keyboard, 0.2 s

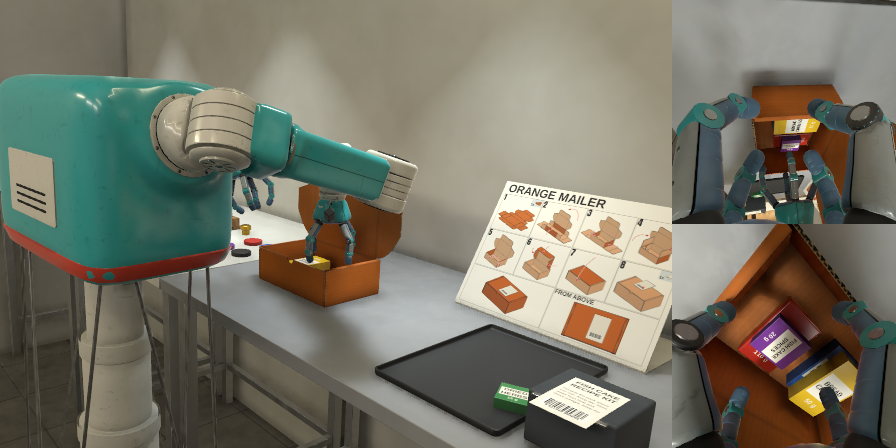R 2 355 1306, 0 100 1, -66 -1 75, 103, tips 0 -58 123, 58 0 123, 0 59 123, -57 0 123. L -191 283 1472, 33 93 -15, 5 15 99, 56, tips 0 35 123, 35 0 123, 0 -35 123, -35 0 123. Base. Camera 448, 1 21 98, 100 -4 0

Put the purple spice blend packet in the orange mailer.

R> d3 r18 s29 q2 x1 thumb 0 1 0 middle 0 -1 0
